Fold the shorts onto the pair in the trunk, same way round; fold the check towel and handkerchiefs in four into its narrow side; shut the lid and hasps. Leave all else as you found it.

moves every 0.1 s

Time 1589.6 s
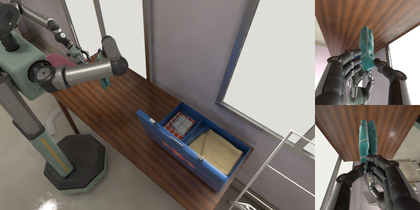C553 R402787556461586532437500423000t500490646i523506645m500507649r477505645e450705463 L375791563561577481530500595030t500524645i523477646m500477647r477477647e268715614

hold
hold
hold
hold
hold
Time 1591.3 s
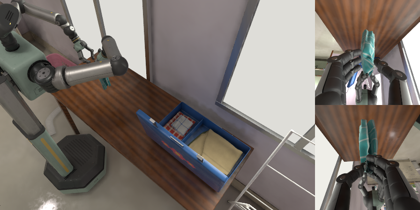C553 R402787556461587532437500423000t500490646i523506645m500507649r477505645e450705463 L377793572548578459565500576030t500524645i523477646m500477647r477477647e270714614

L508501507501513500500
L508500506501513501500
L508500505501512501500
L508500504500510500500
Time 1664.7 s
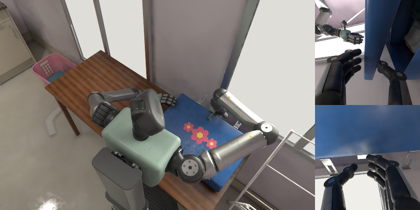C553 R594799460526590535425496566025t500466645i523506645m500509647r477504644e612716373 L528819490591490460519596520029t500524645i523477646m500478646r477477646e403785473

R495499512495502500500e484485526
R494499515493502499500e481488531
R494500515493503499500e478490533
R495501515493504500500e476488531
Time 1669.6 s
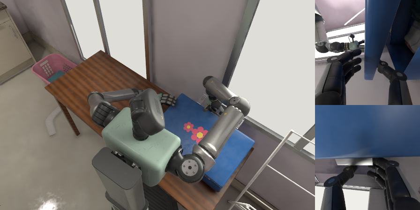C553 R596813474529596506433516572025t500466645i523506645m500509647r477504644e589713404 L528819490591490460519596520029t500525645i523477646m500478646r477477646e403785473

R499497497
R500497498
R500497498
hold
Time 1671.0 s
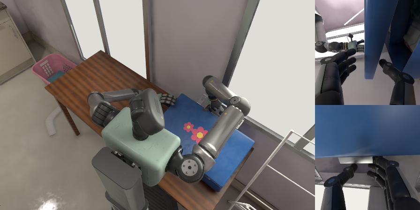C553 R595812474529595506433516572025t500466645i523508647m500509647r477504644e589712404 L527819490591491460519596520057t500539644i523464646m500464646r477464646e403785473

R500497498500500500500i500489494 Lt500500501
hold
Ri500490494
R501498497i500491495
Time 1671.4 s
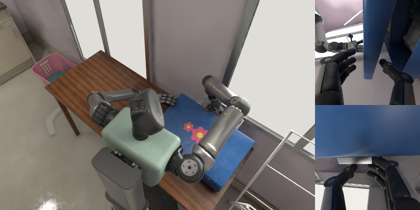C553 R595812474529595506433516572025t500466645i523505644m500509647r477504644e589712404 L527819490591491460519596520058t500539645i523464646m500464646r477464646e403785473

Ri500493497
R502497496i500495499 L498499499
R503497496i500497501 L495499501
Ri500498501 L491499502
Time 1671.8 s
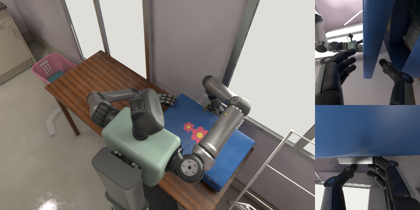C553 R595812473529595506433516572025t500466645i523506646m500509647r477504644e589712404 L526819491591491460519596520058t500539645i523464646m500464646r477464646e403785473

Ri500497500 L488500503
Ri500494498 L486501504
Ri500492496 L485501505
L484500506
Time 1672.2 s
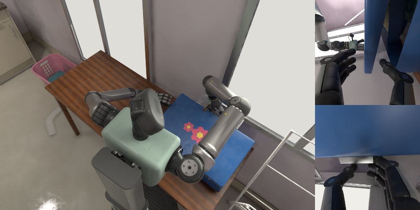C553 R595812473529595506433516572025t500466645i523509648m500509647r477504644e589712404 L521820493591491461519596520058t500539645i523464646m500464646r477464646e400783472

R502499497i500493496 L484500506
R502500498499499501500i500493496 L485500504
R502502498i500493496 L487500503
R503504498499500502500i500492495 L490500503
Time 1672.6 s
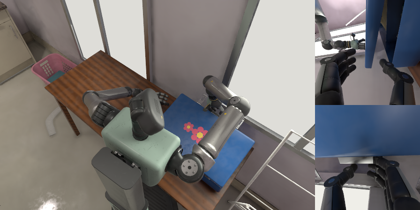C553 R595813473529596506432516572025t500466645i523507646m500509647r477504644e589712404 L513821496591491461518596520058t500539645i523464646m500464646r477464646e397781472

R503506499498500502500i500491495e495504506 L494499501
R503508499497500502500i500491495 L497499500
R503509500497500503500i500491497 L498499499
R503510500498500503500i500492499 L499499499
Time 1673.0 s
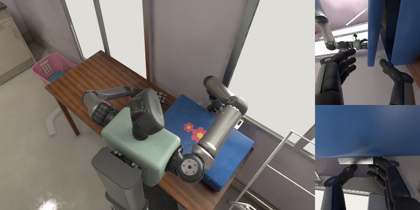C553 R596817474525597502432517571025t500466645i523505644m500509647r477504644e587715407 L511821497591491461519596520058t500539645i523464646m500464646r477464646e397781472

R503511500498500503500i500493500
R503511499497499503500i500495501
R503511499497499503500i500495500
R503511499497500503500i500495498
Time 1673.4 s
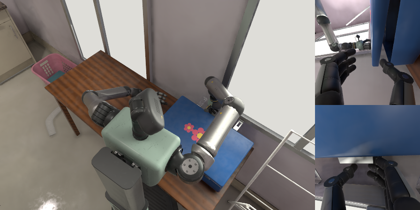C553 R597822475521598498431517571025t500466645i523507648m500509647r477504644e585720409 L511821497591491461519596520058t500539645i523464646m500464646r477464646e397781472

R503511499497500503500i500496497
R503510498497500502500i500499498
R502508498498500502500i500500498
R501507499498500503500i500499498
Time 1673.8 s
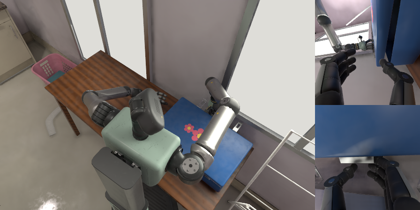C553 R598827476518598494431517570025t500466645i523510647m500509647r477504644e583725412 L511821497591491461519596520058t500539645i523464646m500464646r477464646e397781472

R501506499i500497497
R500506499499499502500i500494496
R500504499499499502500i500490495
R501503499499500501500i500487494 L500499498
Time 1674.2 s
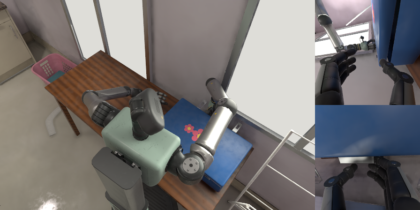C553 R598831476515598491430517569025t500466645i523509645m500509647r477504644e581728414 L511821497591491461519596520058t500539645i523464646m500464646r477464646e397781472

R501503498499500501500i500488495
R501502498499500501500i500489497
R501501497499500501500i500491499
R502501497499500501500i500493500
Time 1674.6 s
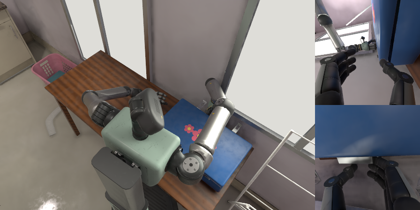C553 R598833476514598490430517569025t500466645i523505645m500509647r477504644e579731415 L511821497591491461519596520058t500539645i523464646m500464646r477464646e396781472

R502502497i500495500
R502503497499500501500i500495499
R502503497i500495497
R503504497499500502500i500499497
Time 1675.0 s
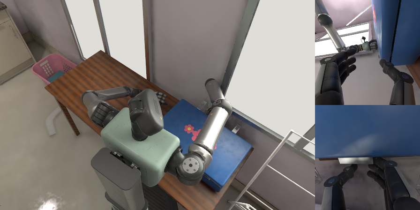C553 R598834476514598489430518569025t500466645i523507648m500509647r477504644e577733416 L511821497591491461519596520058t500539645i523464646m500464646r477464646e397781472

R503503498499500502500i500501498
R504504499i500502498
R504505500499500501500i500499497
R504506500498500502500i500495496
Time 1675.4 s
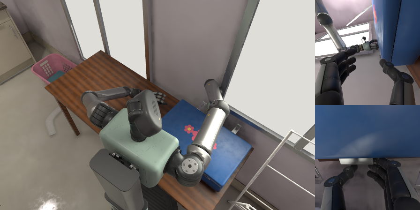C553 R597834476513598488429517569025t500466645i523511646m500509647r477504644e575735418 L510820496591490461519596520058t500539645i523464646m500464646r477464646e397781472

R505507500i500491496
Ri500488496
R504504503500500500500i500490498
Ri500492499 L506503504
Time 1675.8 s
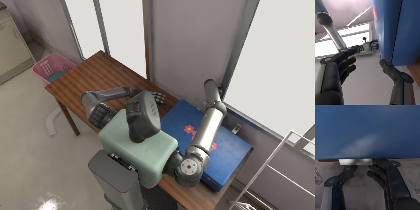C553 R597835476513598488430517569025t500466645i523509646m500509647r477504644e573737418 L510820496591490461519596521058t500539645i523464646m500464646r477464646e397781472

Ri500492499
Ri500490498
Ri500488496
R502503503i500485493
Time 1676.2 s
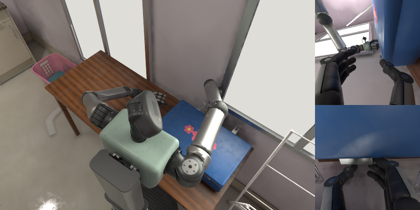C553 R597835476513598488430518569025t500466645i523510648m500509647r477504644e574736418 L511820496591491460519596521058t500539645i523464646m500464646r477464646e397781472

R502503503500500500500i500486493
R503502503501500499500i500486494
R504502502503499498500i500488494
R504500501504499497500i500492495
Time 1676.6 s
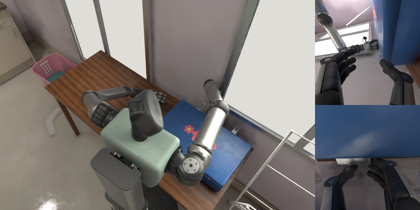C553 R597836477514598489430518569026t500466645i523502644m500509647r477504644e576735418 L511821497591491461519596520058t500539645i523464646m500464646r477464646e397781472

R502498499505500497500i500500498
R500496498505500497500i500509502
R499497498504500496500i500512504
R498500500504500496500i500515506
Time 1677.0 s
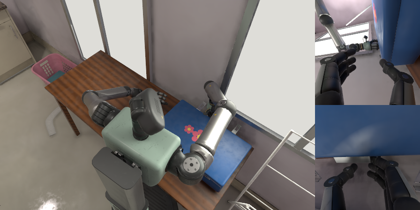C553 R598836478521598496431517570025t500466645i523504643m500509647r477504644e581732414 L511821497591491460519596520058t500539645i523464646m500464646r477464646e397781472

R497501503504500497500i500508504
R496500505504500497500i500500501
R494496505504500497500i500495499
R493492505504500497500i500494498
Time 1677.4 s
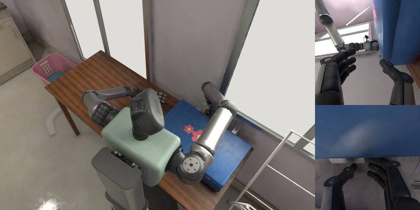C553 R596836480526597502432517571026t500466645i523510647m500509647r477504644e582731414 L511821497591491461519596520058t500539645i523464646m500464646r477464646e397781472

R493488504505500496500
R493485503506500495500
R495483502506500495500
R495483501506500495500e505495496
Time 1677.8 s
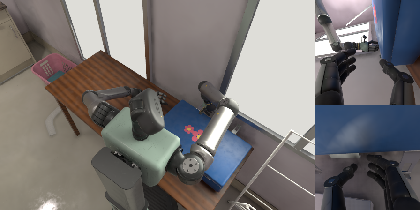C553 R593830483532594510433515573026t500466645i523506645m500509647r477504644e583726412 L511821497591491460519596520058t500539645i523464646m500464646r477464646e397781472

R496484500506500494500e505497496
R497487499506500495500
R498491499504499497500
R500495499502500498500
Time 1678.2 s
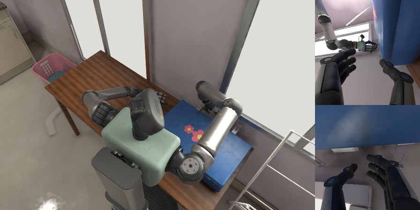C553 R592824483539591517434514574026t500466645i523506645m500509647r477504644e585724410 L511821497591491460519596520058t500539645i523464646m500464646r477464646e397781472

hold
R500500499500500500500
hold
R500499498 L501499499501500500500
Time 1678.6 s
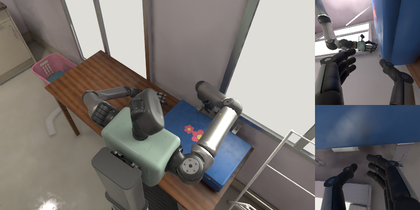C553 R592824483539590517434514574026t500466645i523506645m500509647r477504644e585724410 L511821497591491461519596520058t500539645i523464646m500464646r477464646e397781472

L501498500503501499500
R499499500 L502498501505502499500
R498499501 L504498503506503499500
R498498501501500500500 L505497504508503498500
